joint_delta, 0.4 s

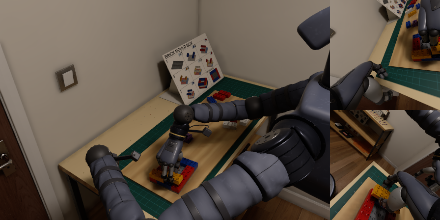R joints 52 -2 -65 80 67 -72 -34, 432 179 82, 0 0 -100, -19 98 0, 26, tips 14 27 124, 24 67 126, 6 67 125, -10 43 56, -22 42 51. L joints 46 64 -50 91 86 -54 -24, 560 342 106, 0 0 -100, -76 65 0, 42, tips 15 -18 124, 23 -75 125, 7 -75 125, -10 -40 66, -21 -39 60. Torso joints 764. Camera -77 727 852, 58 -60 -55, -73 -68 -4

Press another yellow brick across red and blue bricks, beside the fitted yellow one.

R488501497485497513489485t503530489i498484495m500485494r500499500l501499501 L500500500500500500500499t500500500i500500500m500499499r500500499l500500500
